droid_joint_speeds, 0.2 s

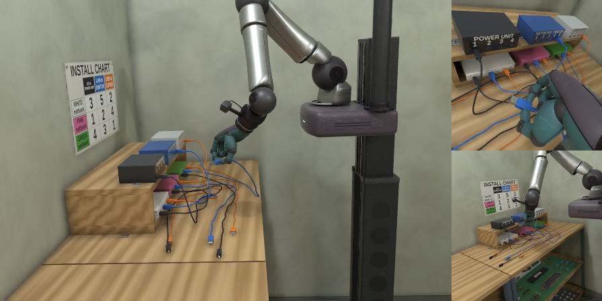R joints -14 49 40 119 87 -66 -3, 427 222 175, 24 18 -95, 62 -79 1, 4, tips 18 33 106, 18 59 108, 7 45 62, -10 42 56, -22 41 51. Torso joints 847. Base. Camera 341 1432 496, 5 -97 -22, -100 -4 -5

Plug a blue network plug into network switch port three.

[0.33, -0.14, -0.08, -0.09, 0.33, -0.02, -0.06, 1.00, 0.000, 0.000, 0.000, 0.000, 0.000, 0.000, 0.000, 0.000, 0.000, 0.000, 0.000, 0.000, 0.000, 0.000, 0.000, 0.000, 0.000, 0.000, 0.00]
